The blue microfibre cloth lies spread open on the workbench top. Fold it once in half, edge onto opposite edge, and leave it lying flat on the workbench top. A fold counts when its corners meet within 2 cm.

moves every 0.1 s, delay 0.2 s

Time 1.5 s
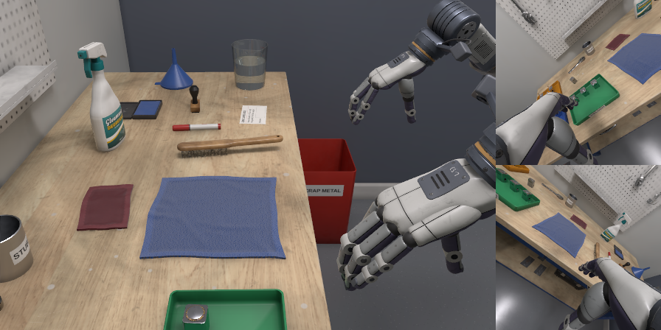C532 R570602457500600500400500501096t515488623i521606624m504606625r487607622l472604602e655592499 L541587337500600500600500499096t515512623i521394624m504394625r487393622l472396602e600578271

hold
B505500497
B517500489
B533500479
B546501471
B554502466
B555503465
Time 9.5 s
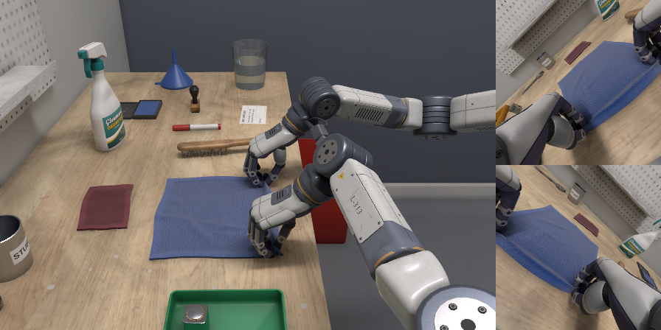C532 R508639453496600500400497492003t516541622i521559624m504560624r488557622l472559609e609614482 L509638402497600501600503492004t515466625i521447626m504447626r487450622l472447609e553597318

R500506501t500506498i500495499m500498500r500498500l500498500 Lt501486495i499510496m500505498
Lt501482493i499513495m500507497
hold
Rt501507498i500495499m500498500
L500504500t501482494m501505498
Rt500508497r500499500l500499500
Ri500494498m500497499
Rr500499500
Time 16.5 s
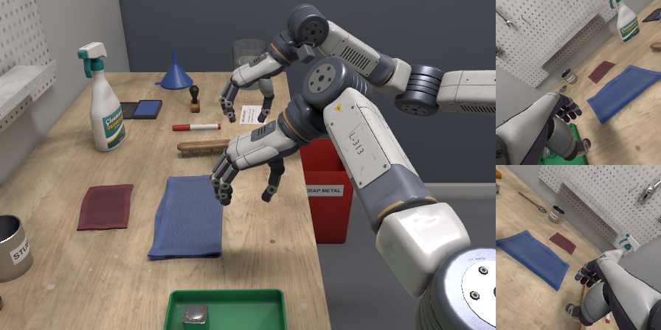C532 R498603462491600499401490492047t515516624i521578625m504578625r488579622l472580609e596597481 L498603393490599500599510492047t515484624i521422625m504422625r487422621l472420609e550579312

hold
hold
hold
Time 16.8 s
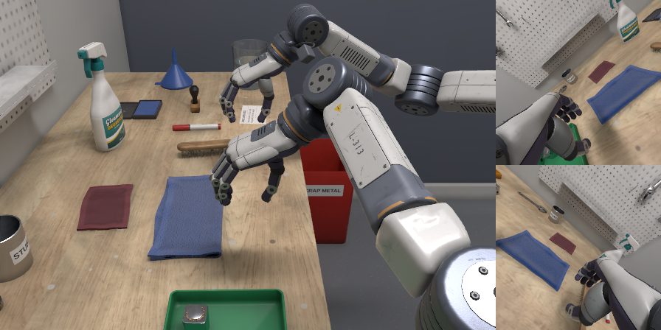C532 R498603462491600499401490492047t515516624i521578625m504578625r488579622l472580609e596597481 L498603392490599500599510492047t515484624i521422625m504422625r487422621l472420609e550579312

done
